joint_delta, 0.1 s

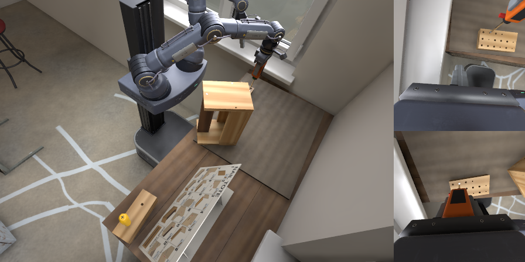R joints -56 72 -7 42 -5 82 54, 424 264 211, 0 0 -100, 0 -100 0, 42. L joints 33 -20 -9 135 -8 36 -36, 255 384 213, 34 2 -94, 8 -100 1, 0. Torso joints 590. Base. Camera 647 -676 970, -26 47 -84, 79 61 9

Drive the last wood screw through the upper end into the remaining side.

R500499500503500497500490 B500500500
